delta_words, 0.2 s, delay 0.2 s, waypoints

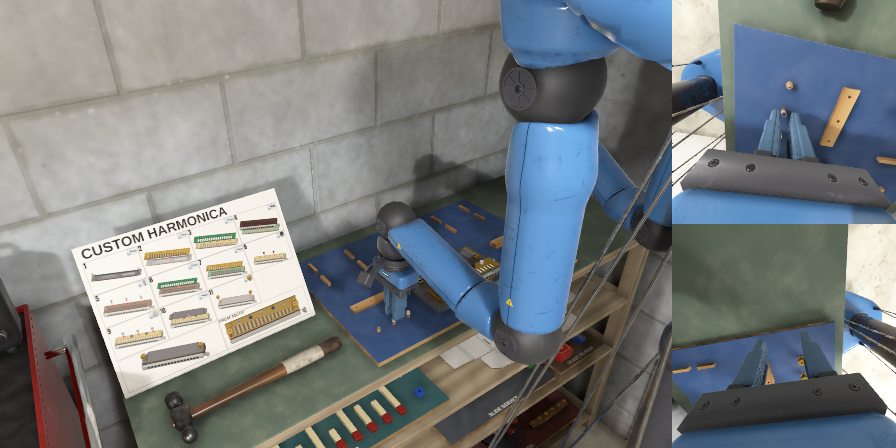R 532 663 1125, 0 100 0, 53 0 -85, 47. L 92 711 825, 0 100 0, -53 0 85, 14. Base. Camera 757, -2 51 86, 100 5 0

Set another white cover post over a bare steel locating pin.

R right 0 tipaway 0 close 1 L down 14 tipaway 0 B501500500
